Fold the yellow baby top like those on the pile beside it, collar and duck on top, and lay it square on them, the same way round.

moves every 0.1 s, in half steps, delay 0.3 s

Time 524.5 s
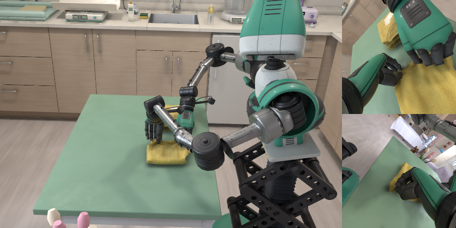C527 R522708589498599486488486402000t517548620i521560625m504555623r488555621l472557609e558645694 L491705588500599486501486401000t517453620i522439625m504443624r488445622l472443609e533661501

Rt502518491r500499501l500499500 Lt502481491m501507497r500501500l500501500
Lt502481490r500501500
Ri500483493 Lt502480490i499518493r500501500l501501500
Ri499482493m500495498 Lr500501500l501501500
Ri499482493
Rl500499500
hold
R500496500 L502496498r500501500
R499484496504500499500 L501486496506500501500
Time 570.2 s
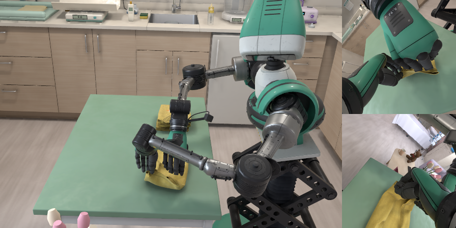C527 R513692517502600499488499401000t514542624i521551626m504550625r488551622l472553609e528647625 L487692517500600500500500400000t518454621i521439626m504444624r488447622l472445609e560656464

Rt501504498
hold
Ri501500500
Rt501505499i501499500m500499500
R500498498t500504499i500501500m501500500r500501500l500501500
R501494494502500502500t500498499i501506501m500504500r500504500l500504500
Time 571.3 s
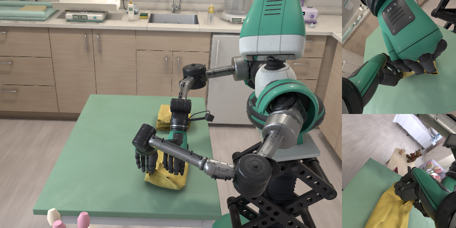C527 R513690515499600501488501401004t514536624i522554627m504556625r488557621l472559609e528645622 L487692518500600500500500400000t518454621i521439626m504444624r488447622l472445609e560656464

R498498484507500507500t501493500i500508499m500508500r500508500l501508500
R498502482509500507500t501497500i500503500m500503500r500503500l501504500
R496506484509502507500t501493500i499507500m500507500r500507500l500508500
R496512488509502507500t500490500i499509500m500510500r500510500l500510500
R497516490509500509500
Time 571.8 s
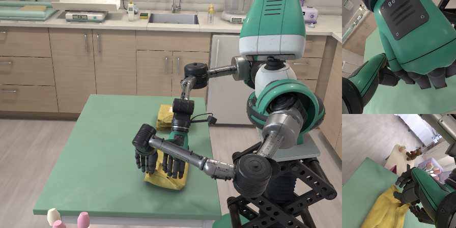C527 R512689511494599509487508401023t515528624i522566625m504566625r488566622l473568609e529642614 L487692518500600500500500400000t518454621i521439626m504444624r488447622l472445609e560656464

R497520492507500507500
R497524496507500507500
R498528498
R498528500
R498526502
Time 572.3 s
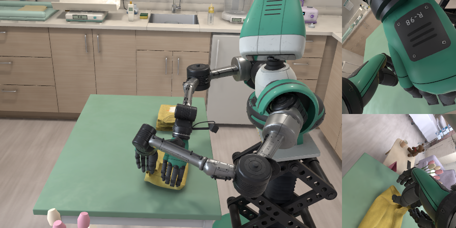C527 R510694509487598517486515402042t515518624i521575625m504576625r488576622l473578609e531641608 L487692518500600500500500400000t518454621i521439626m504444624r488447622l472445609e560656464

R499524504
R499522504
R500520502
R500514502
hold
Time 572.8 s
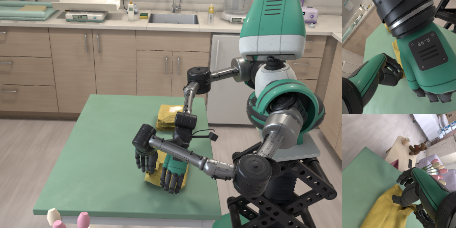C527 R510701509487598517486516402042t515518624i521575625m504576625r488576622l473578609e531645608 L487692518500600500500500400000t518454621i521439626m504444624r488447622l472445609e560656464

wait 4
R500498502
hold
hold
hold
R500502502t500501500r500495500l500495500
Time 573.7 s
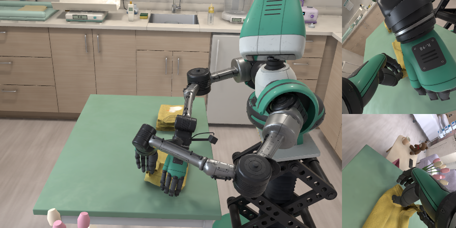C527 R510703510487598517486515402042t515518624i521575625m504576625r488576622l473578609e531646608 L487692518500600500500500400000t518454621i521439626m504444624r488447622l472445609e560656464

Rt501508500i500496500m500498500r500494500l500494500
R501502504t500502500i500498500r500499500l500499500
R501502504t500504500i500495500m500493500r500496500l500497500
R499504504t500503500i500495500m500495500r500495500l500496500
R500504502t500506500i500493500m500494500
R500504502t500503500m500495500r500495500l500495500
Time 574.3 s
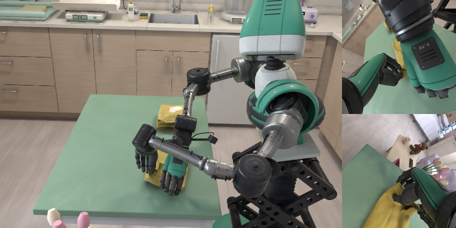C527 R510703511487598517486515402035t515522624i521572625m504573625r488572622l473574609e531646609 L487692518500600500500500400000t518454621i521439626m504444624r488447622l472445609e560656464

R500502502t500503500i500495500m500495500r500495500l500495500
Rt500503500i500496500m500495500l500495500
Rt500504500
Rt500504500i500496500m500496500r500497500l500497500
Rt500504500
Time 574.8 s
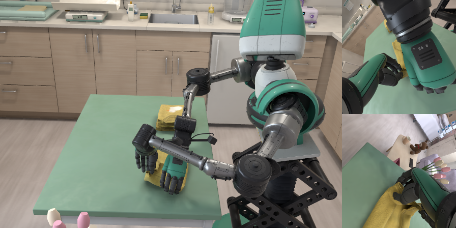C527 R509704511487598517486515402020t515528624i521563626m504564625r488563622l472565609e531646610 L487692518500600500500500400000t518454621i521439626m504444624r488447622l472445609e560656464

Ri500499500m499500500l500498500
Rt501512497i500493498m500497499r500494500l500494500
Rt502521492i500488495m500493497l500494500
Rt502521492i500488496r500495500
Rt502520491i499488496m500494498l500497500
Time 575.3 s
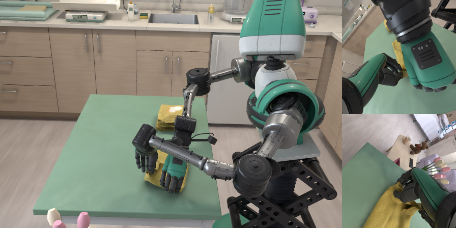C527 R509704511487598517486515402009t516535624i521559625m504560625r488559622l472561610e531646610 L487692518500600500500500400000t518454621i521439626m504444624r488447622l472445609e560656464

Rt502521490i499487495
Rt502522489i499486494m501494498r500498500l500498500
Rt503523489i499485494m501493498r500498500l500498500
Rr500498500
Ri499484494r500498500
Rt503524488i500483493m500493497l501498500
Rr500498500
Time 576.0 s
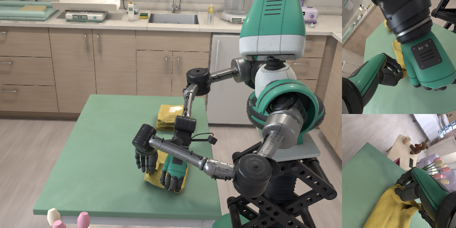C527 R509704511487598517486515402000t516541622i520556625m504555624r488552622l472553610e531646610 L487692518500600500500500400000t518454621i521439626m504444624r488447622l472445609e560656464

R500500502t502525488m500493497
hold
Ri496483493
Rm501495498l500499500
hold
Ri500481492
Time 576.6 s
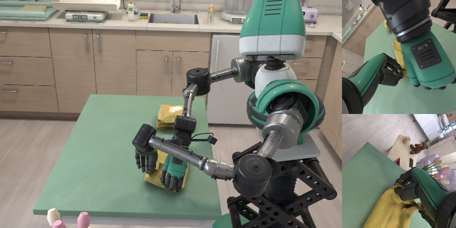C527 R509704511487598517486515402000t517542622i523556625m504551623r488550622l473552610e531646610 L487692518500600500500500400000t518454621i521439626m504444624r488447622l472445609e560656464

Rr500499500
Rt502524488
Ri493484493
hold
R502492502498500500500
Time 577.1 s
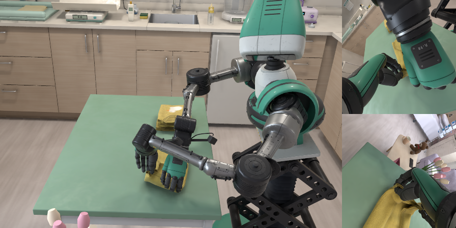C527 R509704511487598517486515402000t517543622i526554625m505551624r488549622l473551610e531646610 L487692518500600500500500400000t518454621i521439626m504444624r488447622l472445609e560656464

R505482505494500499500t504523489i499481492
R503474508492500497500
R504470512490500497500
R504468514490500497500m500493497l500499500 L500498500498500500500
R506468515492500497500
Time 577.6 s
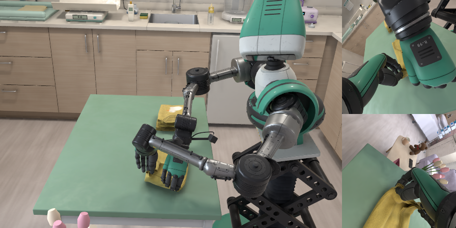C527 R510703512487598515486514402000t514544622i518557626m505552624r488549622l473551610e530646611 L487692518500600500500500400000t518454621i521439626m504444624r488447622l472445609e560656464

R507468519492498497500r500499500 L500500502496500501500
R505466524490498497500 L500498502494500499500
R504468530490500497500i503479492 L499488510494500499500
R505468534490500497500 L497476519492500501500
R505470538490500497500 L500472528492500501500
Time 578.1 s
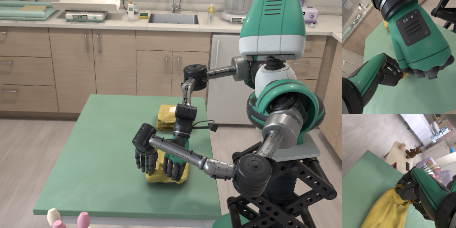C527 R512694516489599505487504401000t514544622i517557626m504552624r487548622l473550610e528645622 L487692518499600497500497400000t518454621i521439626m504444624r488447622l472445609e559656464

R505472540490500497500t505524488 L503470538492500501500
R506474544490498497500i503479491 L504474544492500499500
R504478546491498495500 L505476548492500499500
R503482550491500495500m501493496l500499500 L505480550492500499500
R505484554490500497500e509502565 L505484552492500501500
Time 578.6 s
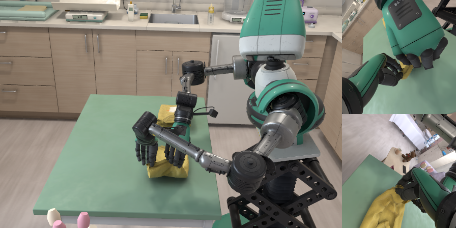C527 R513686525491599495487494401000t514544622i517557626m504552625r487548622l473550610e527646637 L487686524499600490500490400000t518454621i521439626m504444624r488447622l472445609e554654467

R504488556490498497500 L503488554492500501500
R504492556492498497500 L504490556492500501500
R504498556492500497500 L504496558492500501500
R502500556490500497500 L504500556492500501500
R502506556491500495500 L502504556492500499500
